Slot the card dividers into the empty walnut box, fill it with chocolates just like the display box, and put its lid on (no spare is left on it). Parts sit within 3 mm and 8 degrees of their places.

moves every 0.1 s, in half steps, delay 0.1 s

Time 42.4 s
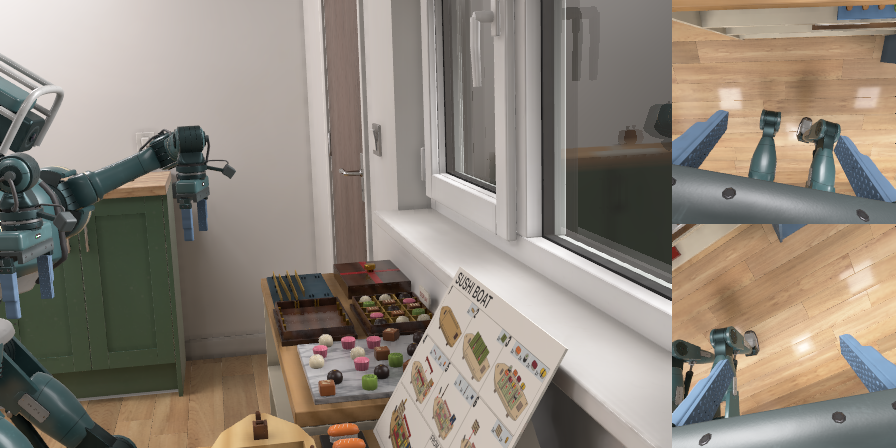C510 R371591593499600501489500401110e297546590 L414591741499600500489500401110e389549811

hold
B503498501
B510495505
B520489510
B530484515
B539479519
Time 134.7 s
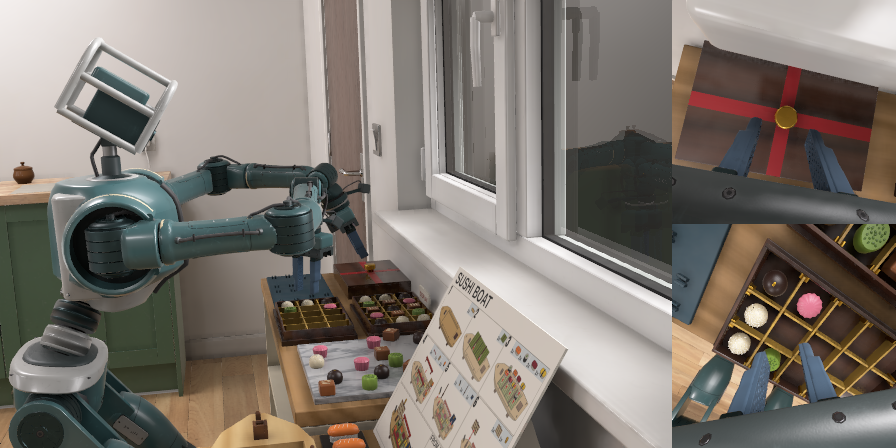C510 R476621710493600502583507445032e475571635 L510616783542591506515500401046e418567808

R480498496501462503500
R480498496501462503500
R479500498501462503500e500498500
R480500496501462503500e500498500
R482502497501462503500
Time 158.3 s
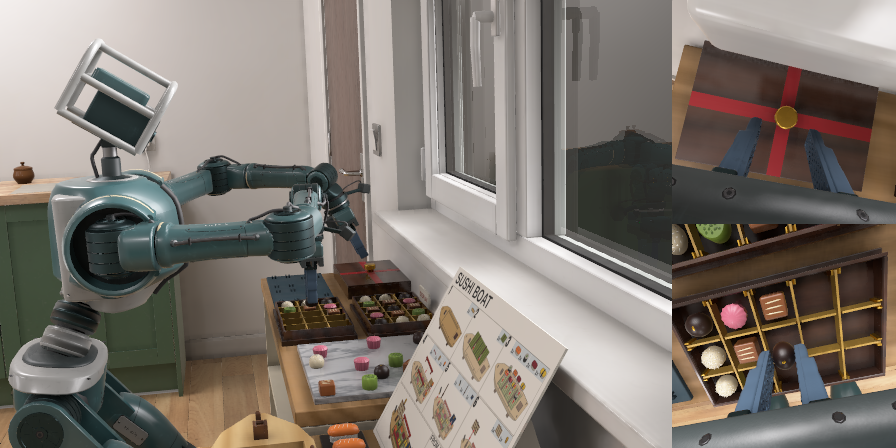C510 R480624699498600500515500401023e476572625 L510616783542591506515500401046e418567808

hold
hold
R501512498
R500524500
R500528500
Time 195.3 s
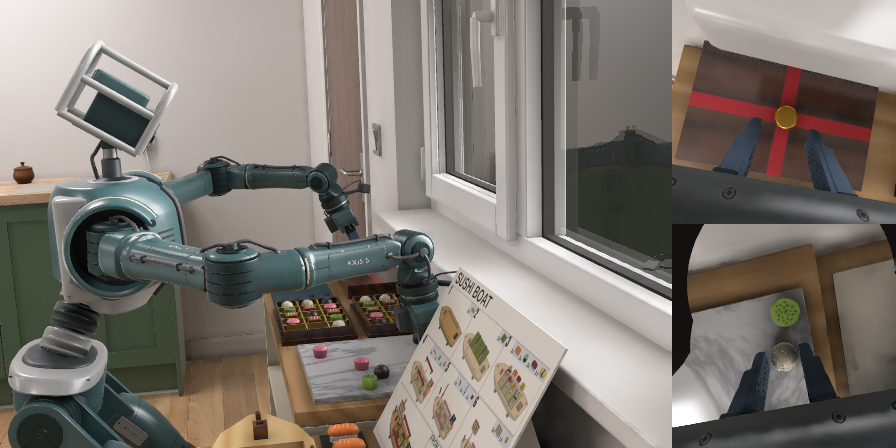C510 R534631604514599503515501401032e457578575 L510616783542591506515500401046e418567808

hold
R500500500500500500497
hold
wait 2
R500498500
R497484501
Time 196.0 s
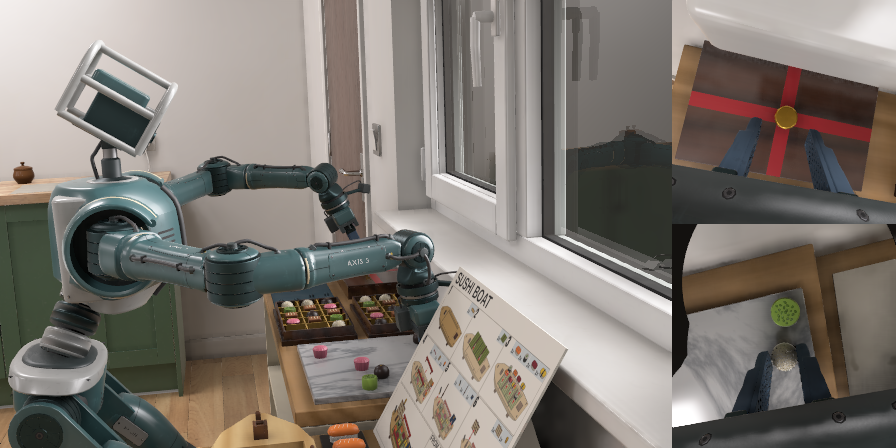C510 R534631604514599503515501401026e457578575 L510616783542591506515500401046e418567808

R492466503
R478446517500500500497
R462436538500500500496
R447454571500500500509e492478492
R434482596500502500497
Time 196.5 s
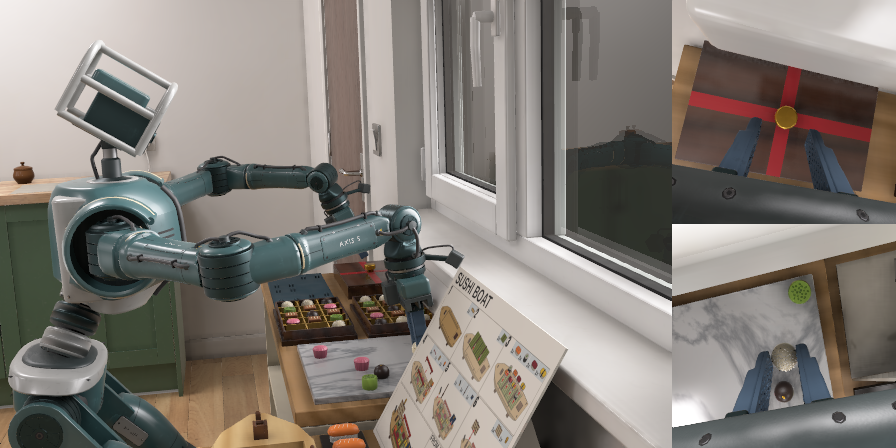C510 R527619613514599503515501401025e455573573 L510616783542591506515500401046e418567808

R428498605499502502496
R428500606499500502509
R429502609
R429502609502500501497e526492532
R429500607502500501509
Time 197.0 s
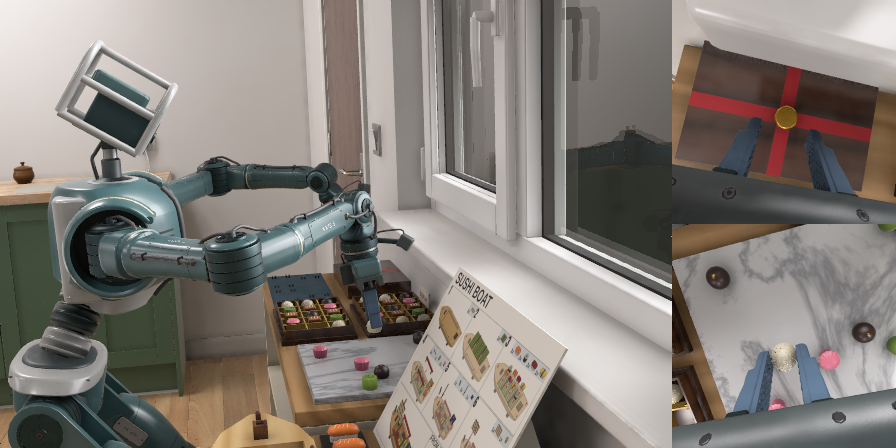C510 R509619638513599502515499401025e458573576 L510616783541591506515500401046e418567808

R429500609
R429500607
R430500605
R433506598
R441514586e529498571
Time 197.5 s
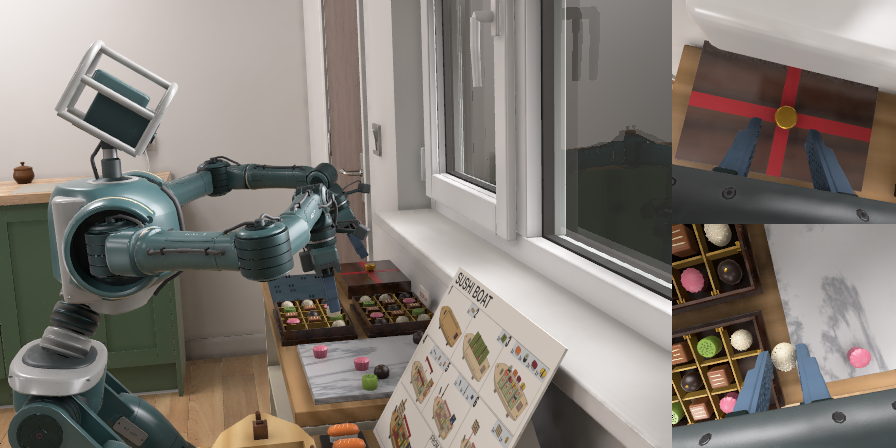C510 R490619667513599501515499401025e468572591 L510616783541591506515500401046e418567808

R463524554e516500544
R484528524502500501500e507510520
R498520506
hold
hold
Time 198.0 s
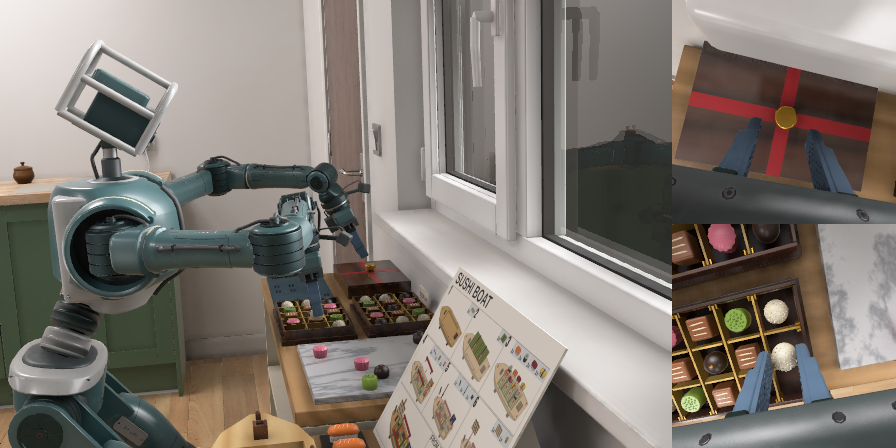C510 R483624677513599502515500401025e472573602 L510616783542591506515500401046e418567808

R500500500
R500502500
R500510500
R500520500
R500522500
R500518500
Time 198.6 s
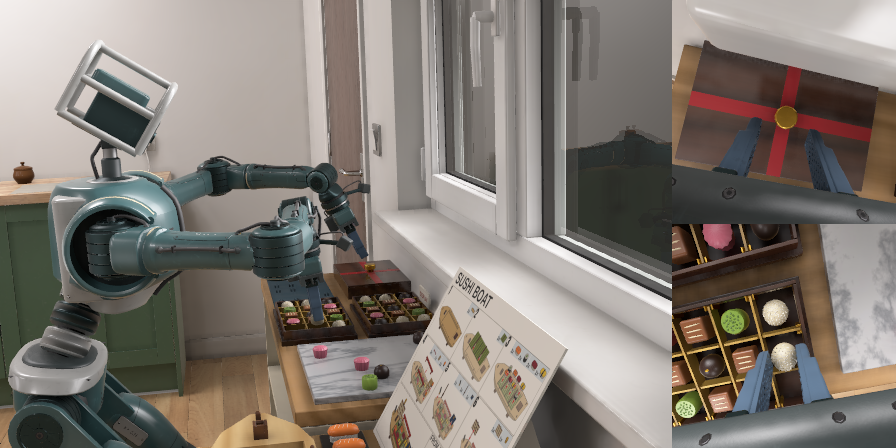C510 R483627677513599502515500401025e472575602 L510616783542591506515500401046e418567808

R500512500
R500506500500500500510
R500502500500500500507
hold
hold
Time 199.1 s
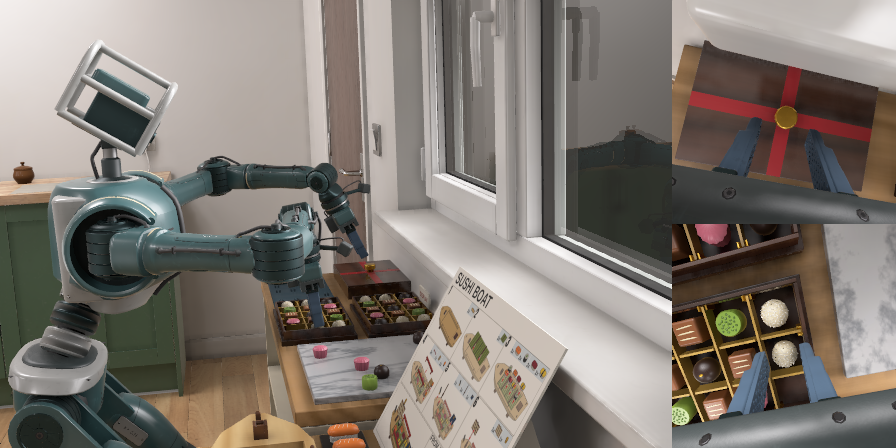C510 R483629677513599502515500401032e472576602 L510616783542591506515500401046e418567808

R500498500
R500486500
R502468496499500502510
R511452474500500504500
R522446446500500506500
R535464415500500506500
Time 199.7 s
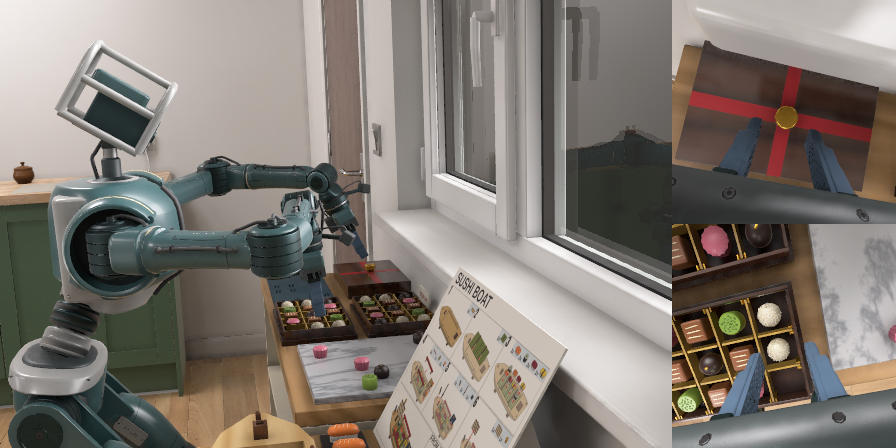C510 R485621674511599502515501401042e471573600 L510616783542591506515500401046e418567808

R546490395498500506500
R552502385498500506500e455500421
R552502385498500506500
R549500386500500506500
R549502386498500506500
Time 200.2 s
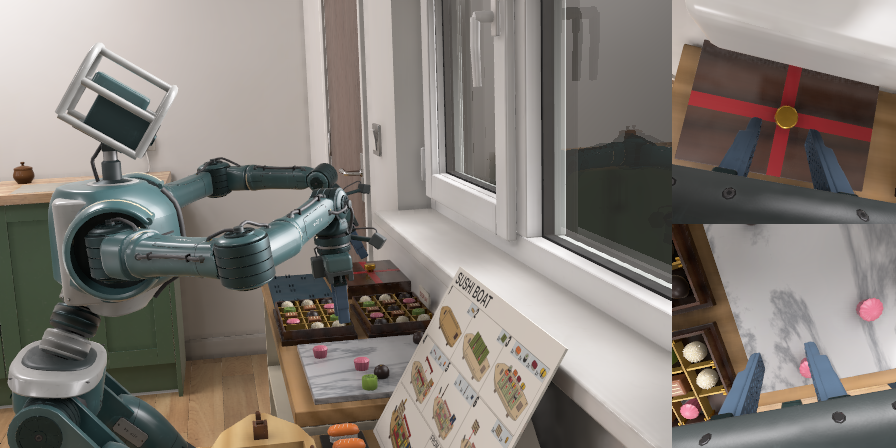C510 R499619642505600502515501401042e458573577 L510616783542591506515500401046e418568808

R550504384498500506500
R549504388498500506500e470498468
R546508395498500506500
R540516408498500504500
R526526442
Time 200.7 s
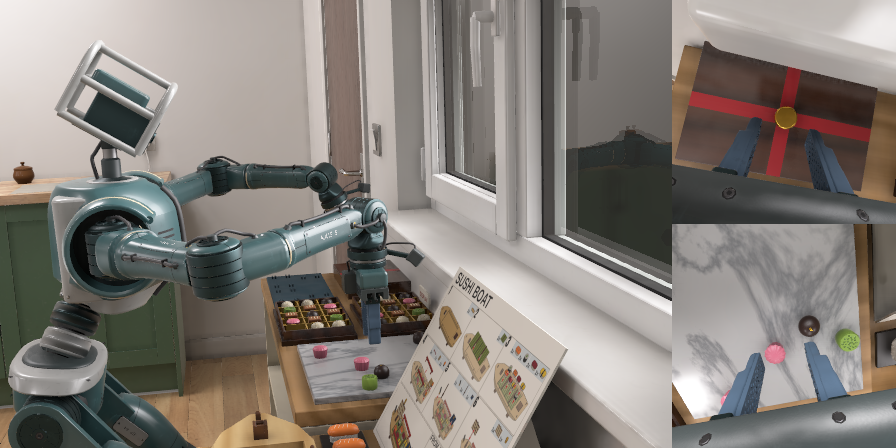C510 R510620615500600501515501401042e452573570 L510616783542591506515500401046e418567808

R513528475
R502518494
hold
R499500502
hold
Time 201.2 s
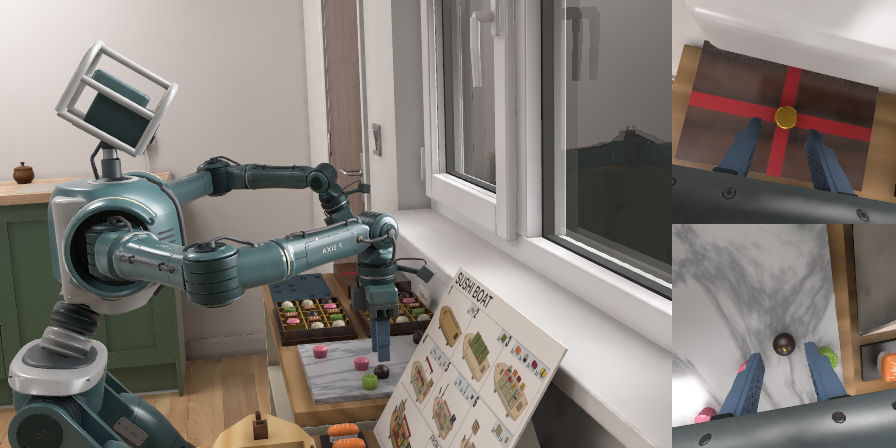C510 R512625610500600501515501401042e450575568 L510616783542591506515500401046e418567808

R502502501500498500497
R500516500499498502496
R500528500
R500530500500500500497
R500524500
R500514500
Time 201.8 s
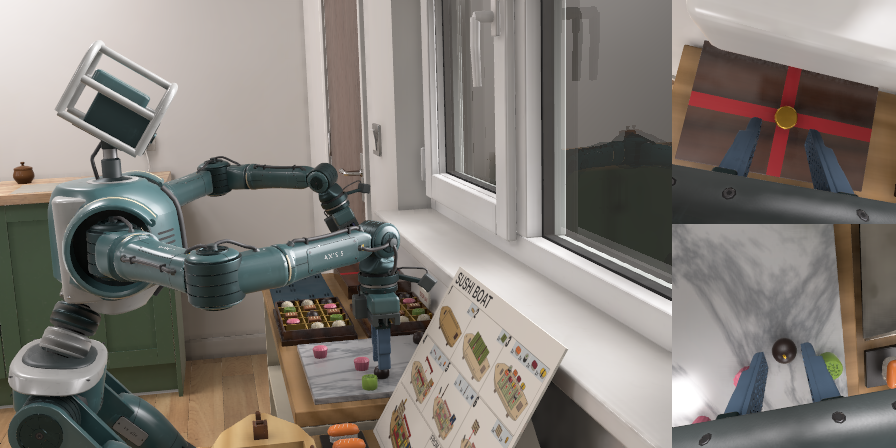C510 R512629610499600500516500401035e451577569 L510616783542591506515500401046e418567808

R500508500
hold
hold
R500500500500500500497
R500500500500500500496
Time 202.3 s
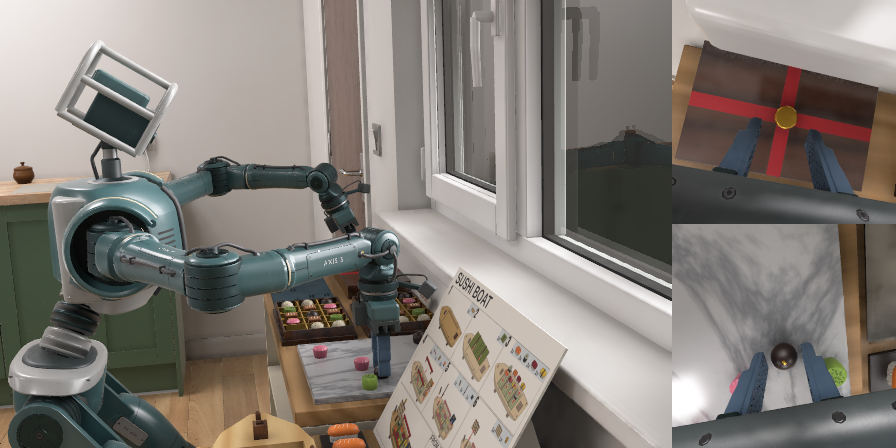C510 R512632610499600500516501401035e450577569 L510616783542591506515500401046e418567808

hold
R500498500500500500497
hold
R499500502500500500497
hold
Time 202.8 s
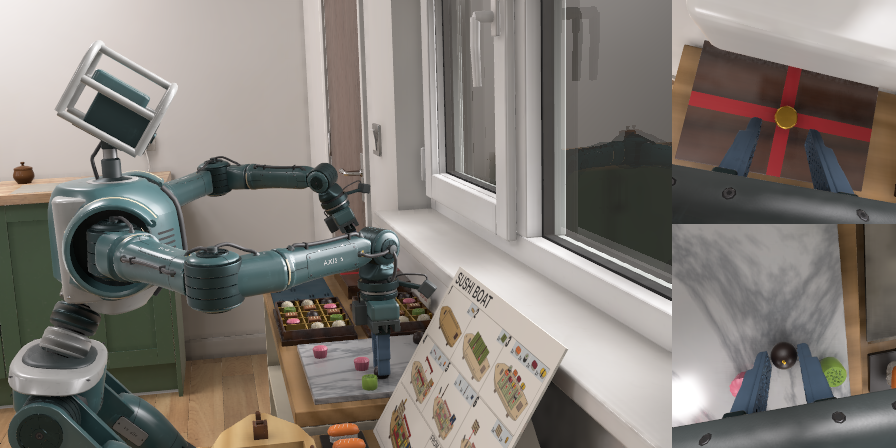C510 R512631610499600500515501401026e450577569 L510616783542591506515500401046e418567808

hold
hold
R500500500500500500497
R500500500500500500496
R500500500500500500508
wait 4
R501500498502502501508
hold
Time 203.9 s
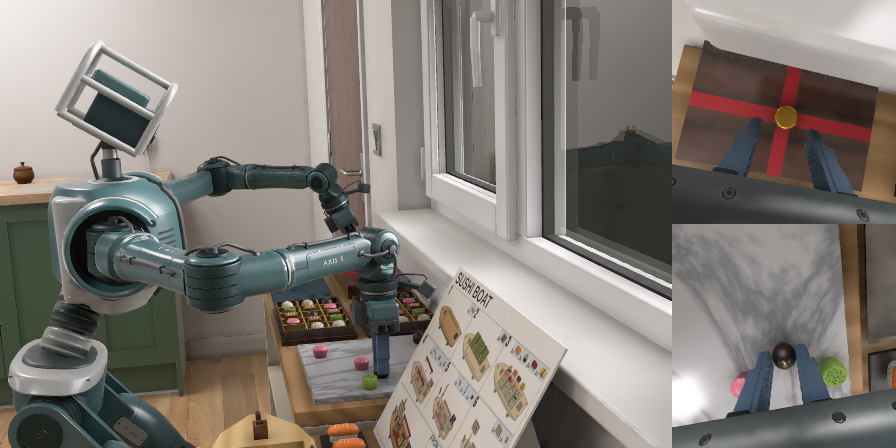C510 R512631610499600500515500401024e450577569 L510616783542591506515500401046e418567808

R500500500500500500500
hold
hold
hold
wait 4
R498484499
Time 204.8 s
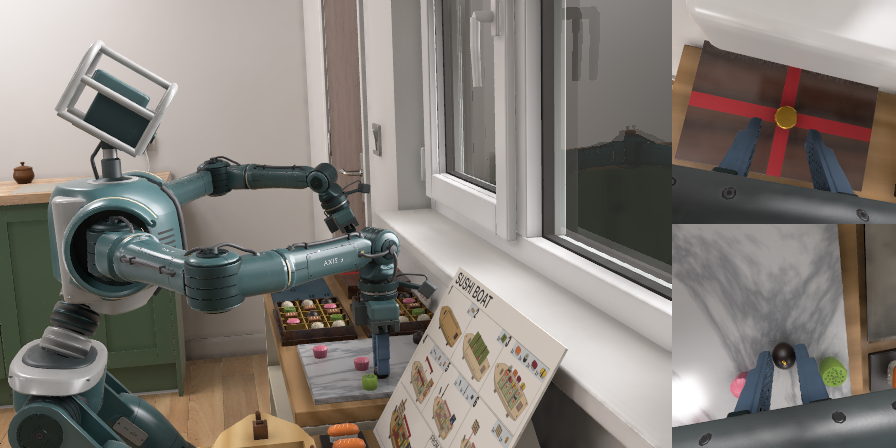C510 R512631610499600501515501401023e450577569 L510616783542591506515500401046e418567808

R497466503
R486444522
R471436549e506474507
R453456578e511476511
R436484601
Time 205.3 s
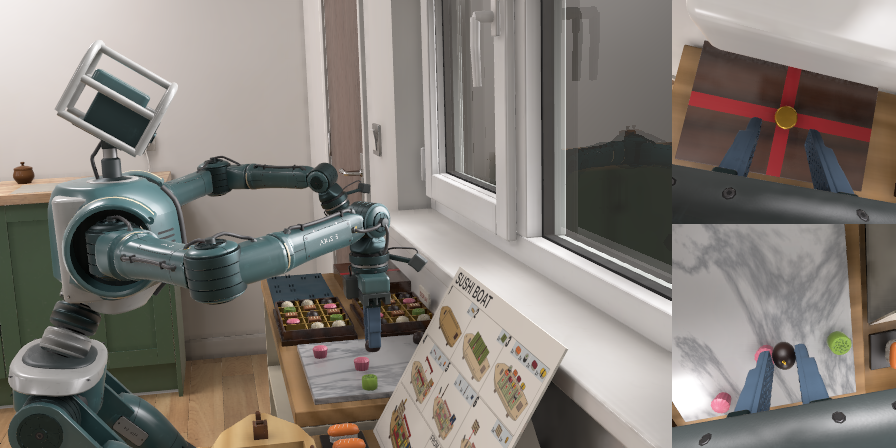C510 R508619617499600501515501401023e451574569 L510616783542591506515500401046e418567808

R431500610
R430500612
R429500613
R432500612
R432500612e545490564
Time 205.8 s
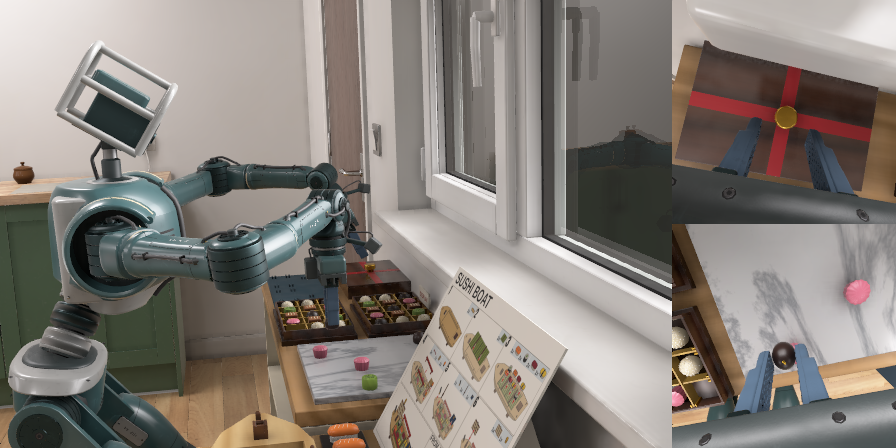C510 R489619647499600500515500401023e459573577 L510616783542591506515500401046e418567808

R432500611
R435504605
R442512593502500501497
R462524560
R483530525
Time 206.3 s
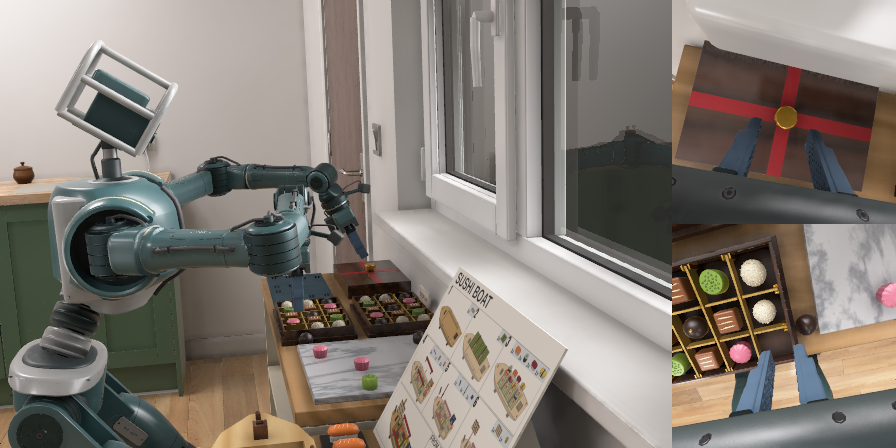C510 R472621675499600500515500401019e471572600 L510616783542591506515500401046e418567808

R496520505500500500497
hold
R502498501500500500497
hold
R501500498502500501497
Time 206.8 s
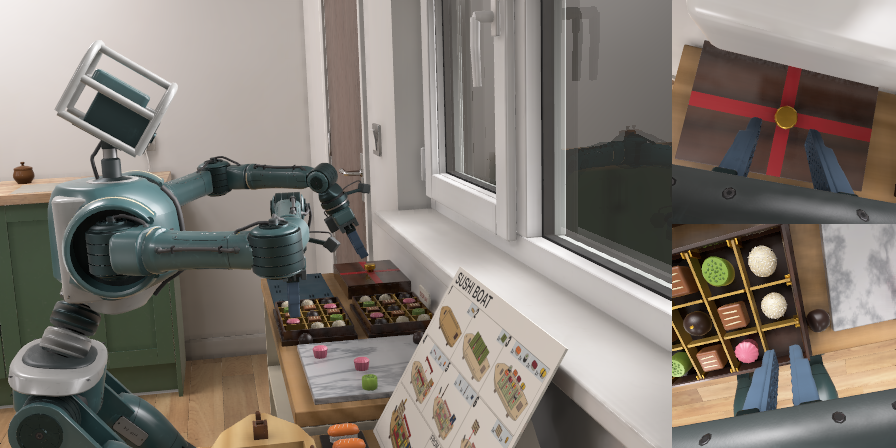C510 R472624675498600500515500401013e472573601 L510616783542591506515500401046e418567808

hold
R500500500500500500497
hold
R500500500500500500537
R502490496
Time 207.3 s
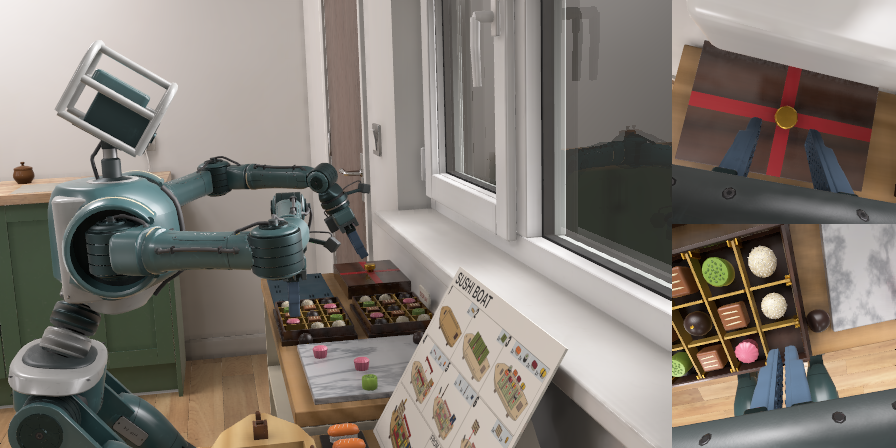C510 R472624675498600500515500401005e472573601 L510616783542591506515500401046e418567808

R503474493501500503500
R505472489501514507500
R504484486504536510500
R504494486506550511500
R506498485508552512500
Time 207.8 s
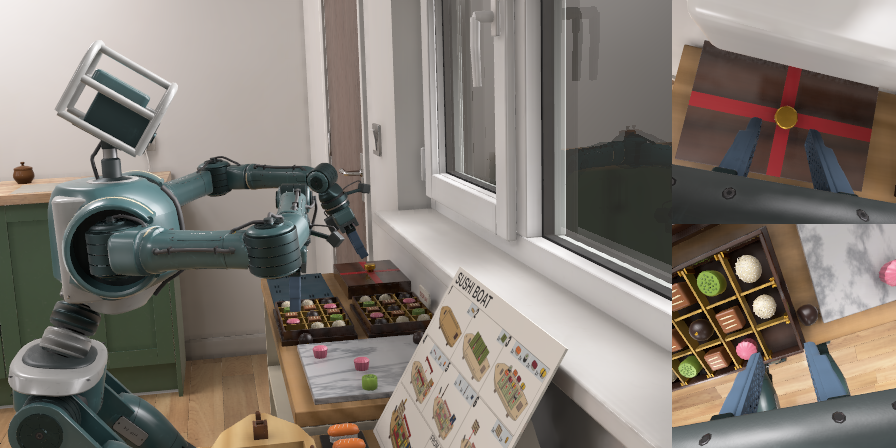C510 R472619673493600503498503400042e470572598 L510616783542591506515500401046e418567808

R510500482507552514500
R508500480507554514500
R508500480506554511500
R508502480506554511500e482502464
R510502480506554511500e480502464
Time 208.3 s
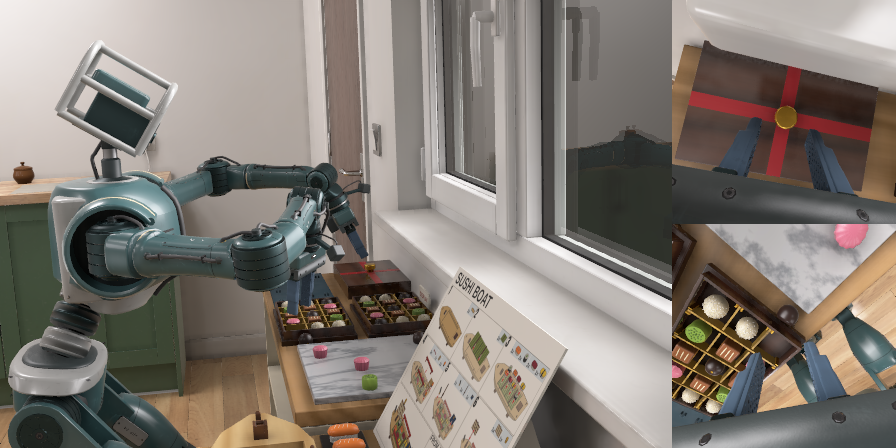C510 R475619668486598515449506414042e466575589 L510616783542591506515500401046e418567808

R510502480508554512500e478502465
R510502482508552512500
R510500482508552512500
R511508485506550511500
R510518487506546511500
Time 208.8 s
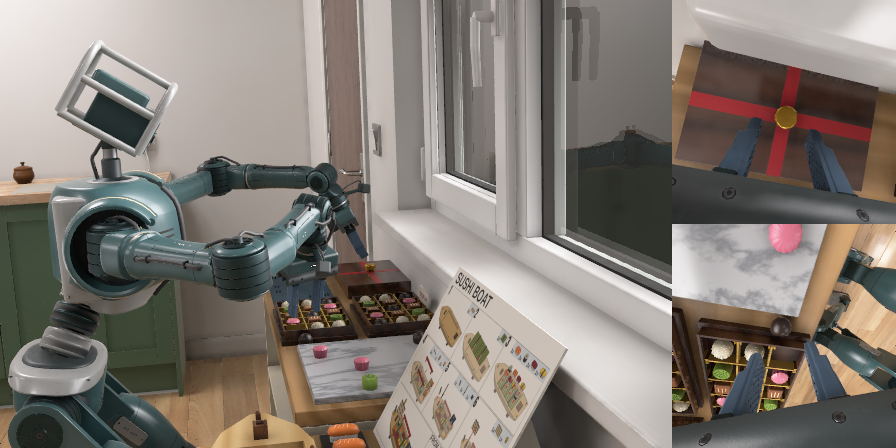C510 R478620663486595529411501454042e459576577 L510616783542591506515500401046e418567808

R505528493503530508500
R500534500501512503500
R498528504
hold
hold
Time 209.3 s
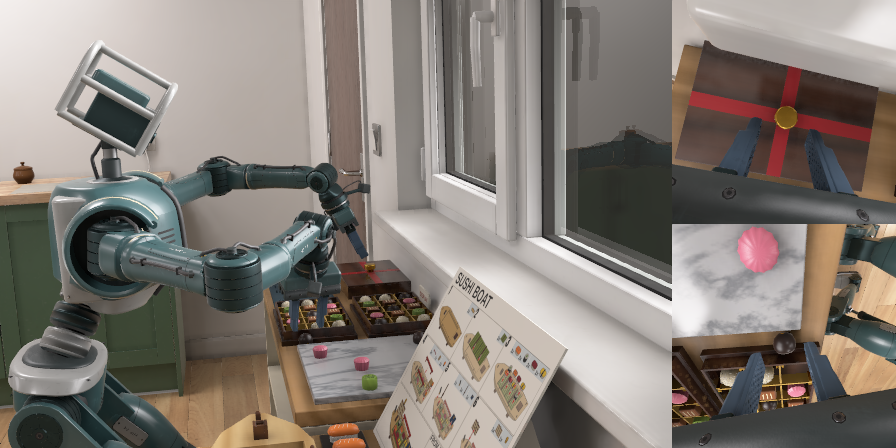C510 R478626662487594533406499467042e457579575 L510616783542591506515500401046e418567808

hold
R500502500504500502497
R500506500509502504496
R500508500519504506500
R499512502526506506500
R497514501528506510500
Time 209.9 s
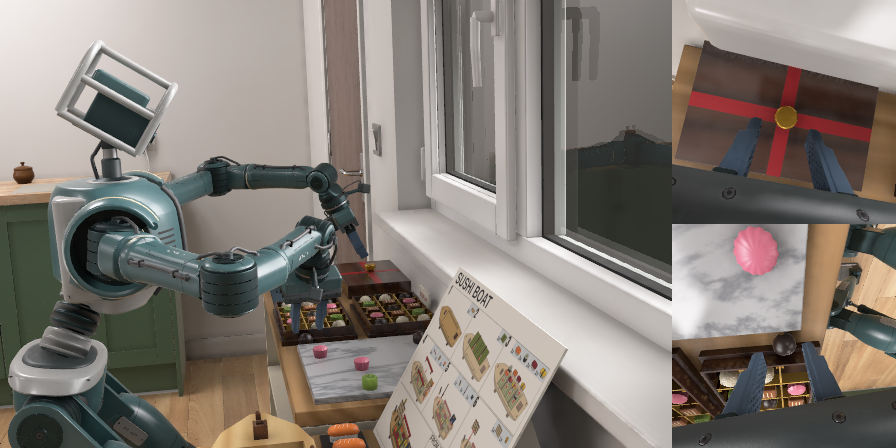C510 R478627662486590542405499469038e453582571 L510616783542591506515500401046e418567808

R497514501530506510500
R499512502529508508497
R498510504525506508497
R497512507516502504500
R495518511
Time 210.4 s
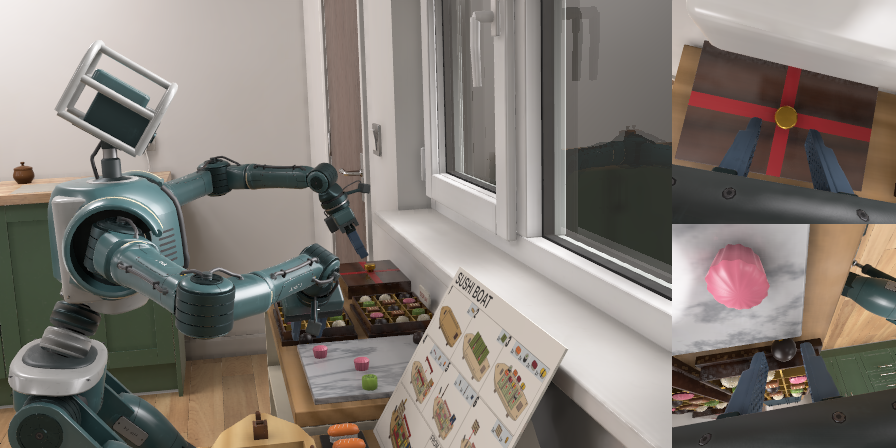C510 R478630663482576563403499474035e446587566 L510616783542591506515500401046e418567808

R495520513502500501500
R496516514
R499508508
hold
hold
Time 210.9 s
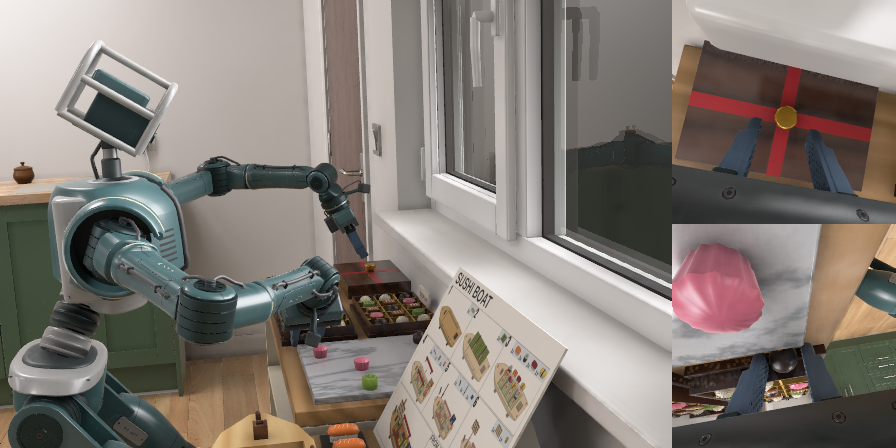C510 R477634666482574565403499474035e447589567 L510616783541591506515500401046e418567808

R500500500500500500497
R500500500500500500496
hold
R500500500500500500497
hold
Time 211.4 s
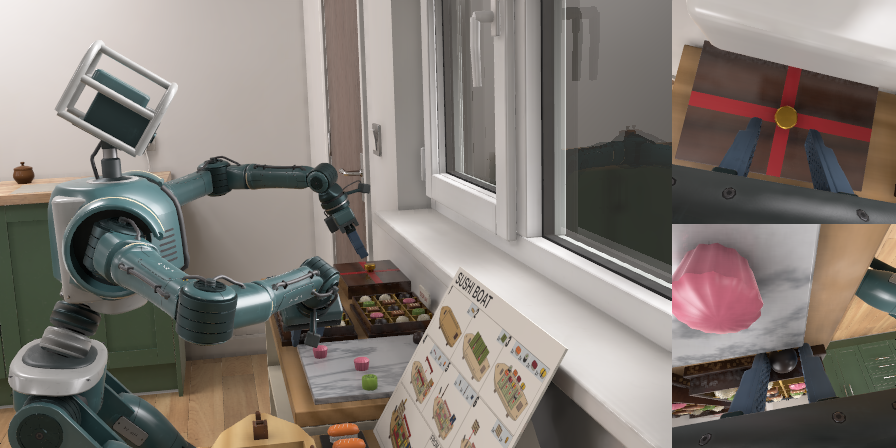C510 R477634666482574565403499474028e447589567 L510616783542591506515500401046e418567808

R500500500500500500497
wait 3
R500500500500500500497
R500500500500500500496
R500500500500500500508
hold
R500500500500500500508
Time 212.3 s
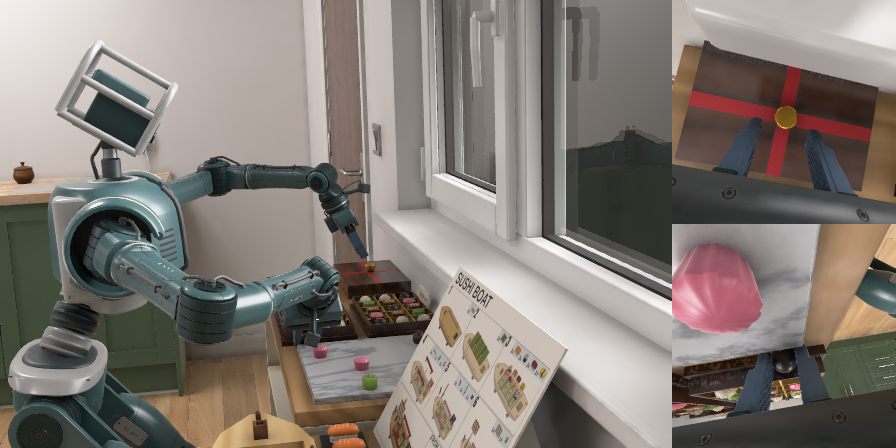C510 R477634666482574565403499474023e447589567 L510616783542591506515500401046e418567808

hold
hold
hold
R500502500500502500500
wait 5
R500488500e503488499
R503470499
